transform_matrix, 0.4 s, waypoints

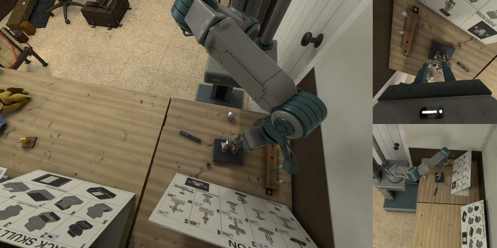R 556 79 1014, -7 -4 -100, 47 -88 0, 37. Base. Camera 760 -78 1526, -40 -11 -91, -21 98 -2
matrix: 0.881 0.468 -0.073 0.556 0.467 -0.884 -0.037 0.079 -0.081 -0.001 -0.997 1.014; gripper: 0.037
base: 0.000 0.000 0.000

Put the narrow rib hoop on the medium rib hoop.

matrix: 0.981 0.172 -0.088 0.538 0.171 -0.985 -0.014 0.044 -0.089 -0.001 -0.996 1.052; gripper: 0.027
